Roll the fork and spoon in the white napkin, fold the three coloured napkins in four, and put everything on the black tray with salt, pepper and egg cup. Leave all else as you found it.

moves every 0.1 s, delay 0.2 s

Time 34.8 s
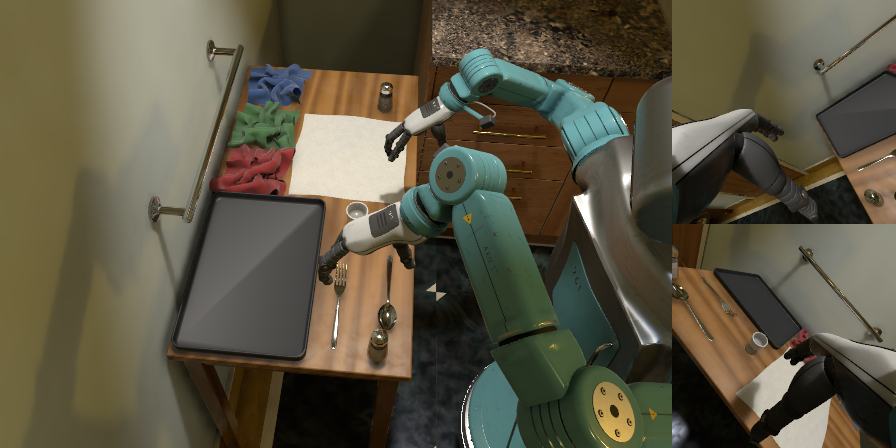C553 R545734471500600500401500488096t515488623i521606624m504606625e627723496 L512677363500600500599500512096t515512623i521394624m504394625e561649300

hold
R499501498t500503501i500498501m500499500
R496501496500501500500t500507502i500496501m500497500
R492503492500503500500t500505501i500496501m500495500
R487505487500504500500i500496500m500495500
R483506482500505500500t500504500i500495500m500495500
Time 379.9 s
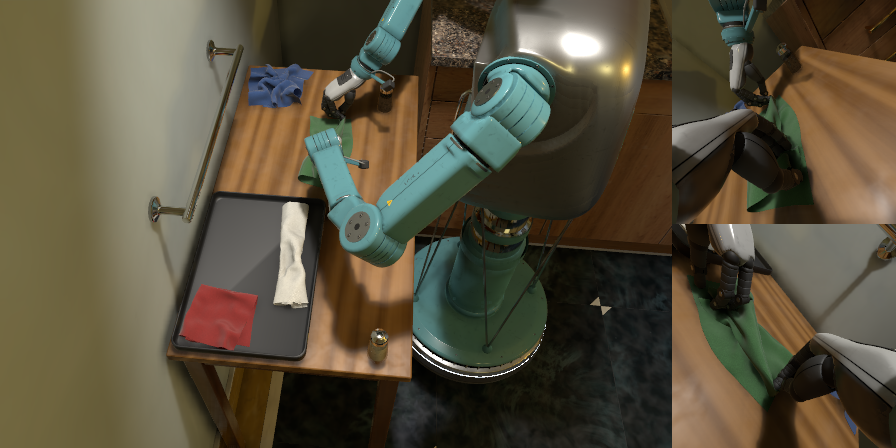C553 R503769537501600500401501483000t509553619i519542621m502558626e565685592 L499771491500600502499502400034t515478624i521428626m504428625e516710399

L500500498t500506500i500494500m500495500
L500500498t500503500i500498500m500498500
L500500498t500506500i500495500m500495500
L500500498t500502500i500498500m500498500
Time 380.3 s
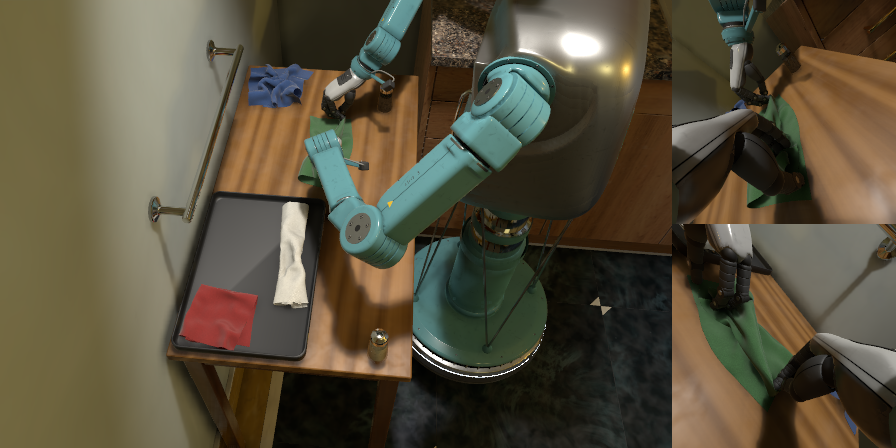C553 R503769537501600500401501483000t509553619i519542621m502558626e565685592 L498771490500600502499502400044t515482624i521424626m504424625e517709398

L500500498t501505500i500495500m500495500
L500500498
hold
Lt500501500
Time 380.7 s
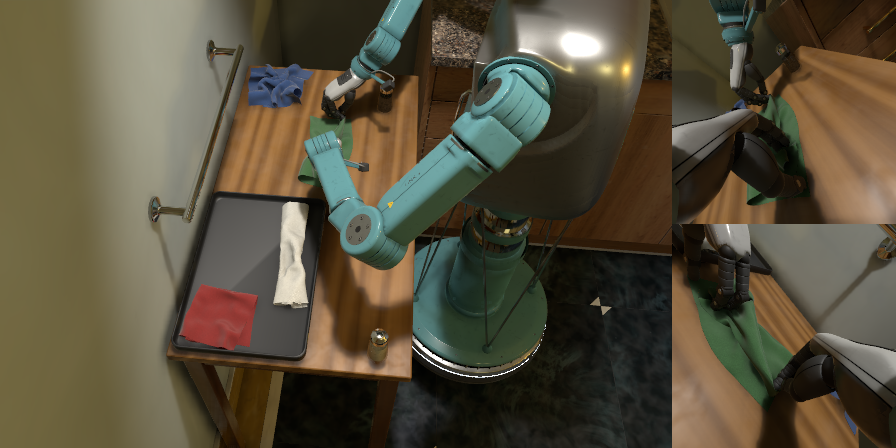C553 R503769537501600500401501483000t509553619i519542621m502558626e565685592 L498771489500600502499502400052t515487624i521419626m504419625e517709397

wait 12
L500498500
L500496500499499500500
L500492500
L501489499499499501500t500499500
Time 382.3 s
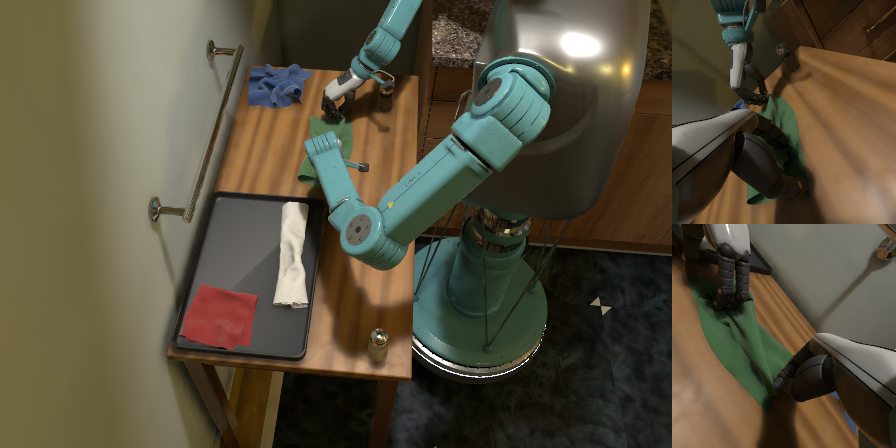C553 R503769537501600500401501483000t509553619i519542621m502558626e565685592 L499770489500600502499502400056t515489624i522418626m504418625e517709397

L501488498499497501500t500495500i500503500m500502500
L501488499499495500500t500497500i500502500
L501490499499492500500t500497500
L502492498499490500500t500491499i499506499m500504499
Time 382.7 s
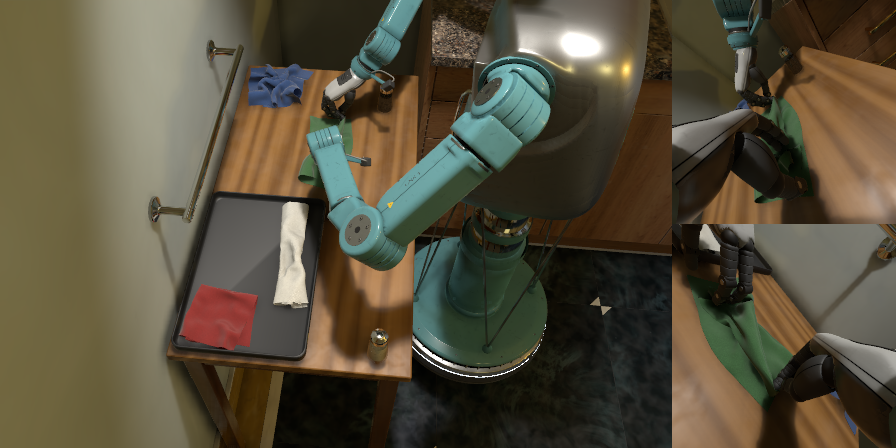C553 R503769537501600500401501483000t509553619i519542621m502558626e565685592 L499766489499600501501501400055t515488624i521418626m504418625e516708396

L503493497500488500500t500496500i500505500m500505500
L502494496500486500500t500498500i500502500m500501500
L502495496500486500500t500491499i500506500m500504500
L503495497500486500500t500497500i500504500m500504500
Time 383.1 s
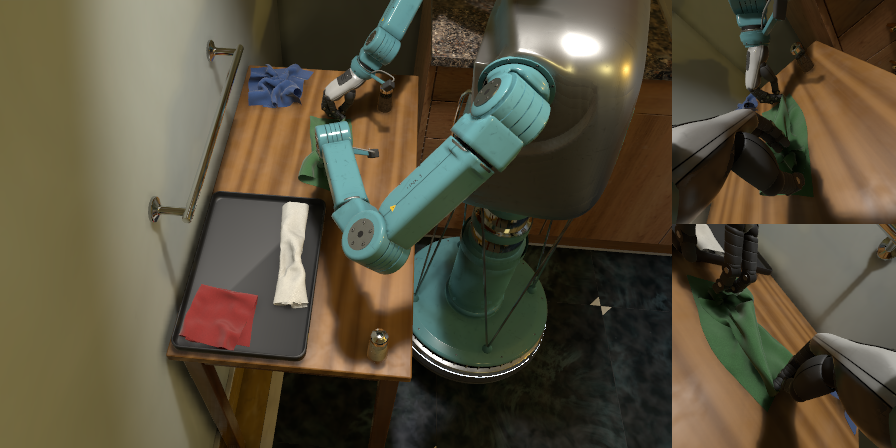C553 R503769537501600500401501483000t509553619i519542621m502558626e565685592 L499763488500600500515500401043t515480624i521424625m504422625e518709394

L503495498500487500500t500497500i500505500m500505500
L502496498500489500500t500500501i500503500m500505500
L501497498500493500500i500501500m500501500
L501498499500496500500t500493499i500505499m500502500
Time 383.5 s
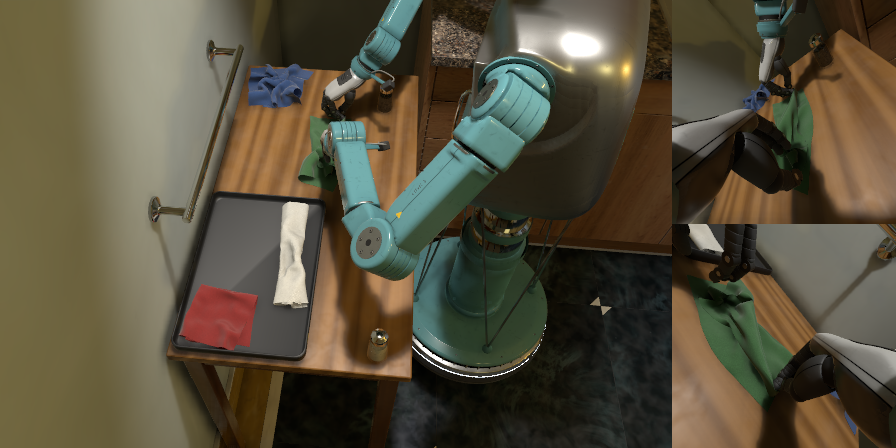C553 R503769536501600500401501483000t509553619i519542621m502558626e565685592 L501761486500600500535500406034t515477624i521428625m504426625e522711392

L500499500500498500500t500499500i500501500m500502500
L500500500t500496499i500502500m500502500
Lt500503500i500499500
Li500499500
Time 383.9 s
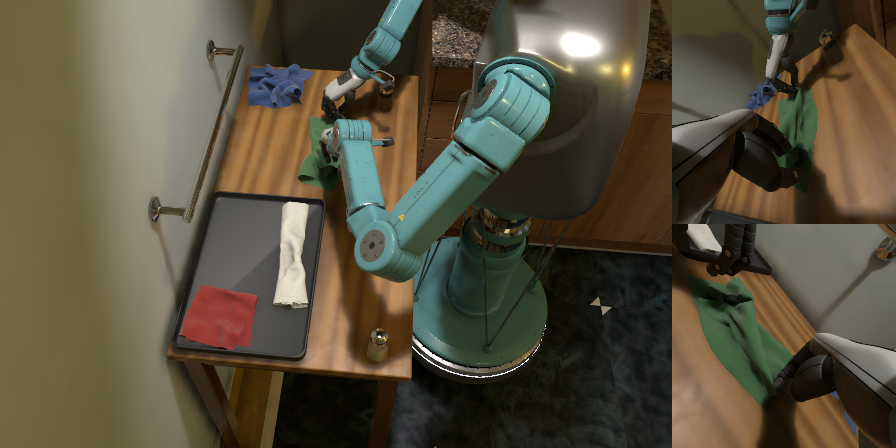C553 R503769537501600500401501483000t509553619i519542621m502558626e565685592 L501759486500600500542500409027t515473624i521432625m504429625e523712392

hold
hold
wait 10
R498499500 L499499500500497500500
R495499501 L497499500500494500500i500499500
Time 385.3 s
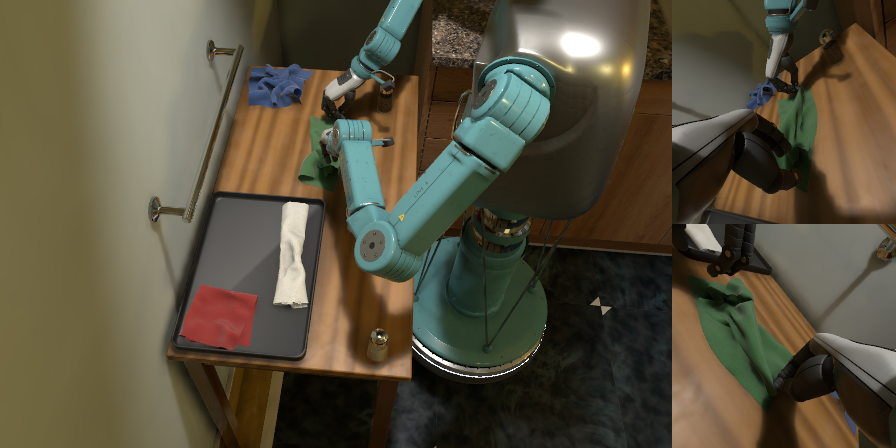C553 R503769537501600500401501483000t509553619i519542621m502558626e565685592 L501760486500600500542500409030t515476624i521431625m504430625e523712392

R491499501500501501500 L496499500500491500500
R489499501 L495499501500488500500t500501500m500499500
R489499501 L494499501500487500500
R489498502 L493499501500487500500i500499500
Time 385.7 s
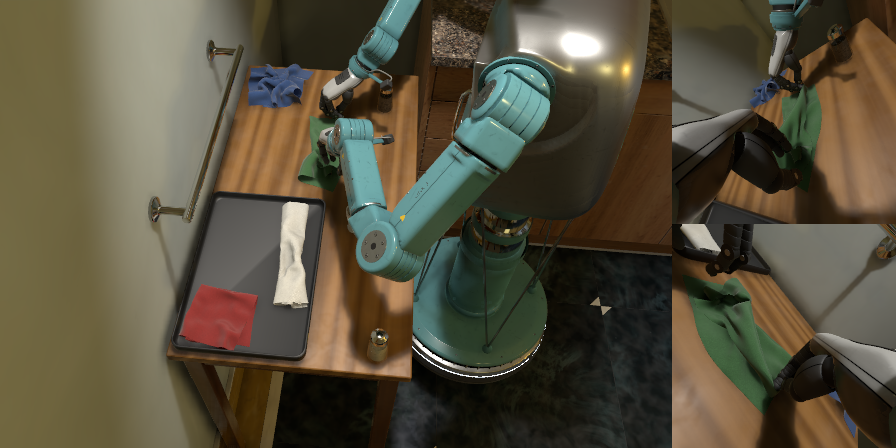C553 R501769537500600500401500484000t509553619i519542621m502558626e565685591 L500759486500600500548500413031t515476624i521430625m504430625e524713393

R492499502t507505498i501499499m502490496 L494499500500489500500
R494499501t506493503i502507503m502495498 L495499500500491501500t500501500m500499500
Rt505483505i502515504m501500499 L495499500500492501500
Rt505482505i501516505m501499499 L495500501500492500500
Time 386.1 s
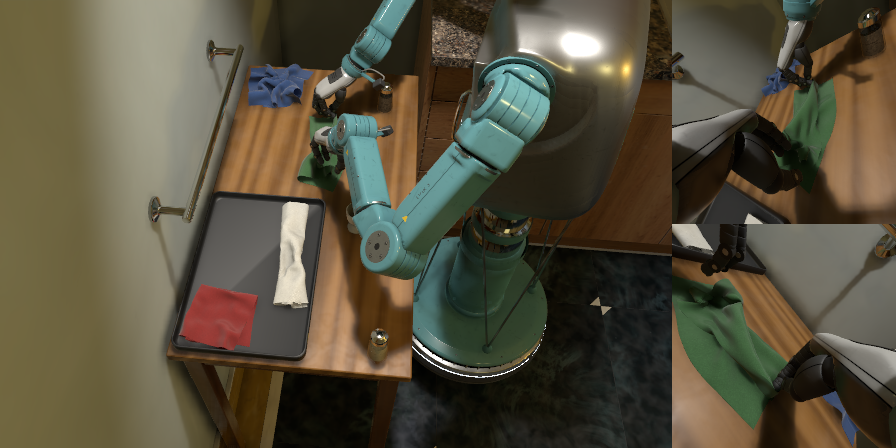C553 R497768537500600500401500484000t509553619i519542621m502558626e563684590 L497759486501600500563500423032t515477624i521429625m504429625e526716395

Rt506474507i501523506m501503500 L496500501500492500500
R499500501t507472508i502524507m501500500 L496500500500493500500t500501500i500499500
Rt507464508i501529507m501504500 L496500500500493500500
Rt509462508i502532507m500500499 L495500501500492500500m500499500
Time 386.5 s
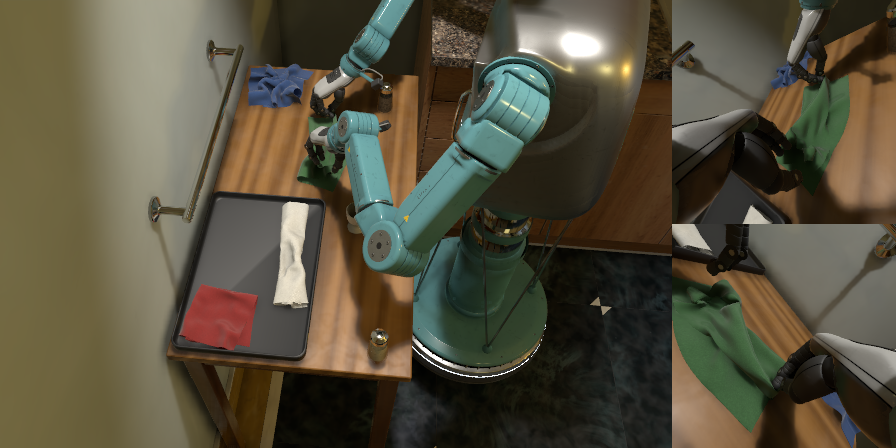C553 R496768537500600500401500484000t511553618i520543619m504560626e562684589 L495759486500600500573500432034t515477624i521429625m504428625e527718398

Rt509452507i502541506m500505499 L495500501500492500500
R499499500t511467504i501526503m500500499 L496499501500493500500
R498497500499501500500t500498500i500501500m500506500 L496499500500492500500
R497495500500502500500t496511499i499491499m500506500 L495500500500492500500t500501500i500499500
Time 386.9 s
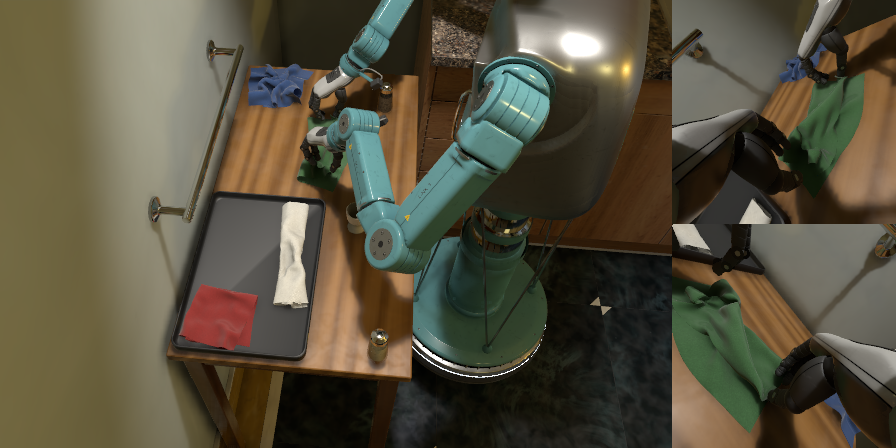C553 R496768538500600500401500484031t517521625i522572626m504562625e562684589 L493759487500600500579500439035t515478624i521428625m504428625e528720400

R496491500500505500500t495513499i499490499 L493500501499491501500
R495488499500507500500t497506499i499496499m500505500e496494499 L492500501500490501500m500499500
R495486500500508500500i500499500e496493498 L491499501500489500500e499501510
R495487499500508500500t500499500i500501500e496494498 L492500500500489500500e499501510
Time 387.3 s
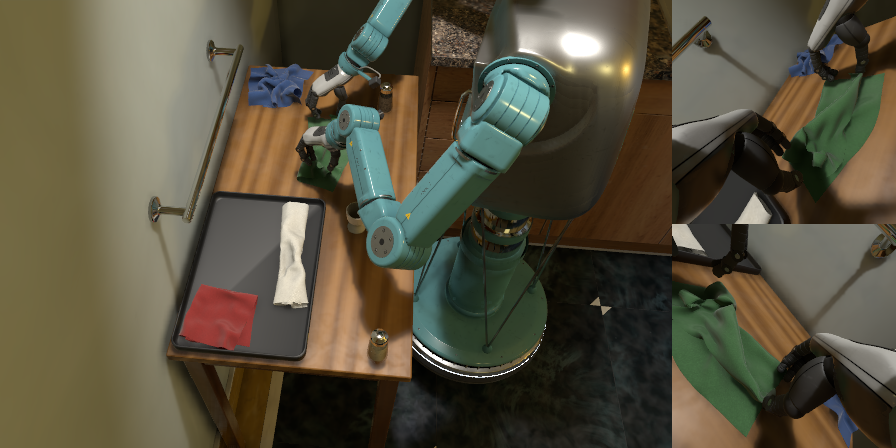C553 R495766538500600500401500488035t516520625i521572625m504569625e562683589 L491758487500600500586500449036t515478624i521427625m504428625e529721403

R495488499500507500500m500501500 L494500501500491500500
R497492500500505500500 L496500501500494500500
R498496500 L497499500500497500500
R499499500500501500500
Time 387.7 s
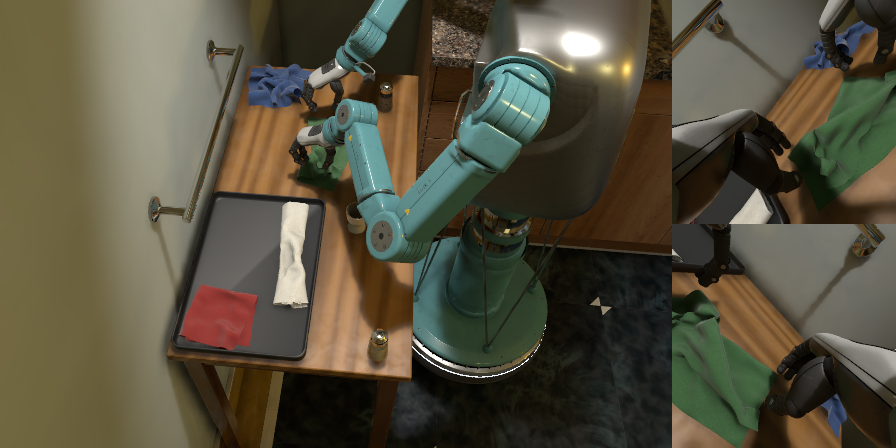C553 R493760537500600500400500499035t515522624i521572625m504572625e560681589 L488758487500600500593500462037t515479624i521427625m504427625e529722407

hold
hold
R499501499 L499501501t500501500
R497502498500501500500m500501500 L497502502i500499500
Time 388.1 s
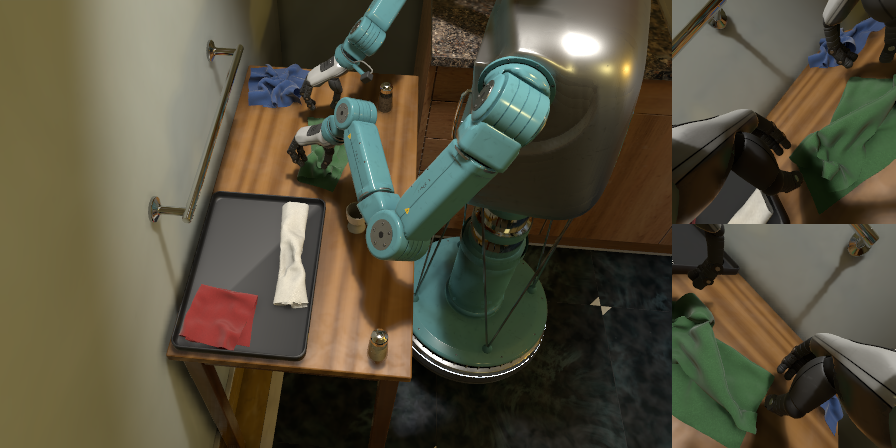C553 R492759537500600500400500501036t515521624i521572625m504572625e560680588 L487758487500600500594500465037t515479624i521427625m504427625e529722408

R495504497500503500500 L495504505500501500500
R492506497500505500500t500499500i500501500 L493506506t500501500m500499500
R491508496500506500500 L492508507500502500500
R490509496500506500500t500499500i500501500m500501500 L492510507
